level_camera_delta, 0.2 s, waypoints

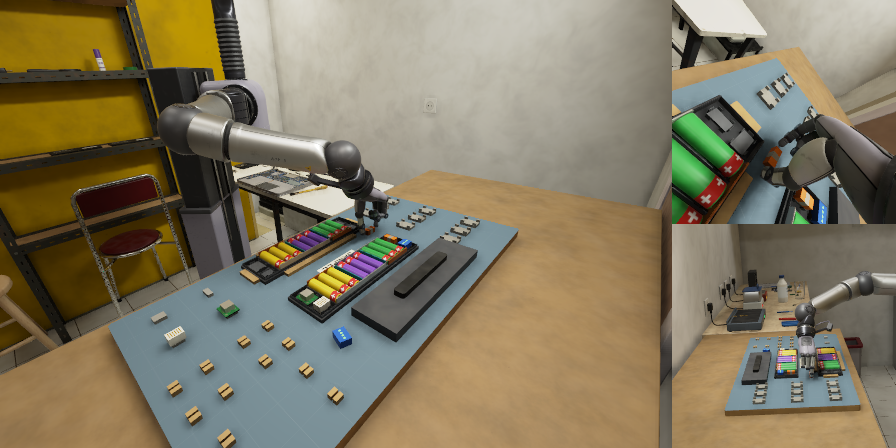R 64 315 628, 0 100 0, 70 0 71, 22, tips 13 16 105, 13 63 105, 5 36 62, -8 34 56. Base. Camera 350, -2 44 90, 100 4 0

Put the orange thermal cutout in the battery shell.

R499502500499499500499t500500500i500500500r500500500 B500500500
